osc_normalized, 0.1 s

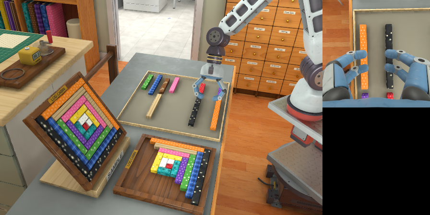R 753 -166 71, 32 30 -90, 70 -71 1, 37, tips 18 -27 131, 18 26 131, -18 26 131, -18 -27 130. Base. Camera 1444 629 758, -42 -70 -58, -87 50 2

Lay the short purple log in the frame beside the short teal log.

[-0.132, -0.067, -0.002, 0.000, 0.000, 0.000, 0.42, 0.000, 0.000, 0.000, 0.000, 0.000, 0.000, 0.000, 0.000, 0.000, 0.000, 0.000, 0.000, 0.000, 0.000, 0.000]
